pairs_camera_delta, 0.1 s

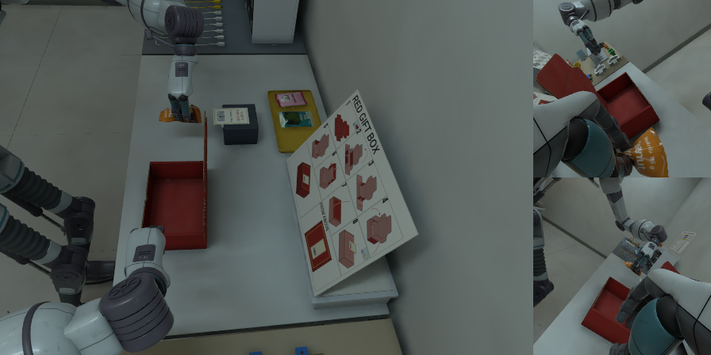R -237 177 812, -11 41 91, -6 -91 40, 32, tips 21 32 153, 30 84 154, 6 84 154. L -249 -188 1161, -8 63 77, -9 -78 62, 0, tips 21 -44 153, 30 -65 155, 5 -63 155. Base. Camera 953, 8 -63 -77

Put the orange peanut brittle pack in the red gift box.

R: position x=+0 y=+1 z=+0 thumb thumb_x=+0 thumb_y=+0 thumb_z=+0 index index_x=+0 index_y=-1 index_z=+0 | L: position x=+0 y=+41 z=-31 rotation rx=-0.2 ry=-0.2 rz=+0.2 thumb thumb_x=+1 thumb_y=-10 thumb_z=-3 index index_x=-1 index_y=+6 index_z=-2 middle middle_x=+1 middle_y=+4 middle_z=-2 | base forward=+0 left=+0 turn_left=+0.0
